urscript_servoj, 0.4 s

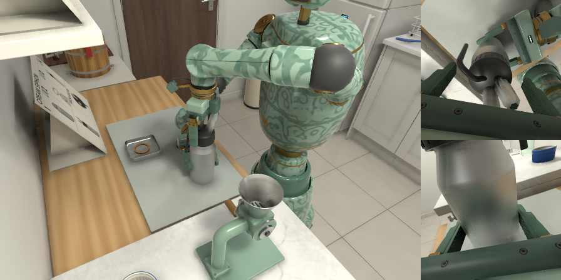R joints 55 -1 -62 69 -84 46 -83, 473 224 73, -5 98 -18, 100 5 0, 78. L joints -41 140 54 106 -90 91 167, 473 220 203, 0 1 -100, -62 -78 0, 110. Torso joints 301. Base. Camera 632 846 694, -22 -74 -63, -97 26 3
servoj([0.9544, -0.0171, -1.0866, 1.1964, -1.4690, 0.7987, -1.4408]) # right
rq_move(74) # right
servoj([-0.7206, 2.4386, 0.9364, 1.8433, -1.5702, 1.5848, 2.9087]) # left
rq_move(1) # left
set_torso([0.301])
set_base([0.000, 0.000, 0.0000])

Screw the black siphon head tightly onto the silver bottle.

servoj([0.9527, -0.0175, -1.0844, 1.1960, -1.4661, 0.7998, -1.4434]) # right
rq_move(98) # right
servoj([-0.7190, 2.4334, 0.9362, 1.8463, -1.5701, 1.5818, 2.9081]) # left
rq_move(81) # left
set_base([0.000, 0.000, -0.0001])
